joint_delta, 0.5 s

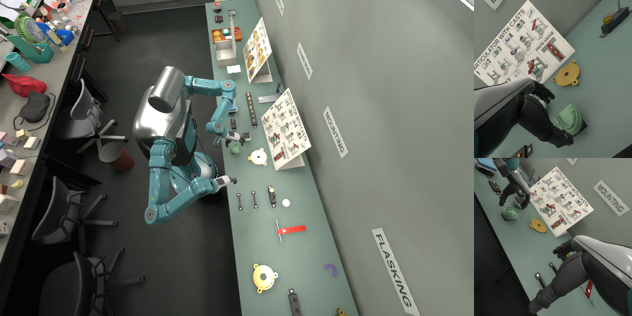R joints 18 77 22 123 96 -84 -2, 417 -362 169, 0 0 -100, 82 57 0, 96, tips 15 -12 123, 21 106 124, 4 106 125. L joints 102 0 -91 107 57 -107 115, 443 -55 78, 0 0 -100, -98 -21 0, 79, tips 15 0 125, 21 -94 125, 4 -94 125. Torso joints 226. Base. Camera 546 -679 1168, -7 44 -90, 100 8 -3

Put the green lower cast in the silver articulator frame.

R500499501500500499500500t500500500i500500500 L492489430487487553547500t500500500i500500500m500500500 B500500500
